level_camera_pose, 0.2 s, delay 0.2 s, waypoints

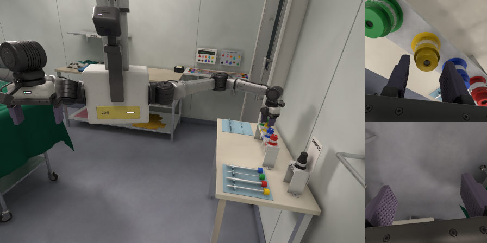R -395 280 549, 0 100 0, -98 0 -19, 94. L 520 484 1078, 2 100 0, 36 0 -93, 46. Base. Camera 1464, 3 43 90, 100 -7 0
R401570387500600500402500481094 L630621519502600500536500407046 B500500500

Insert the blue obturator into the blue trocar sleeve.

L625613503499600500523500403040 B499500500
